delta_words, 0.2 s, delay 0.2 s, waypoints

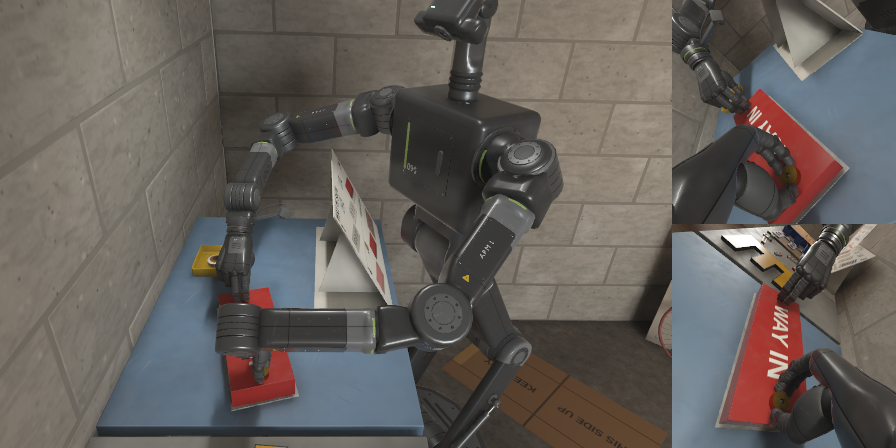R -195 688 901, 0 100 0, -5 0 -100, 19, tips 14 30 124, 23 62 124, 6 64 125, -10 43 56, -22 42 51. L -125 689 661, 0 100 1, 7 1 -100, 17, tips 15 -31 123, 25 -65 125, 5 -61 124, -10 -43 56, -22 -42 50. Base. Camera 750, 1 49 87, 100 -3 0

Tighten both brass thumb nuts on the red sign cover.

R left 1 up 1 cw 16 close 14t504517495i499494498m499491496r499500500l501499501 L right 0 tipaway 0 close 15t497484495i497511497m500504498r500501500l501501501 B500499501
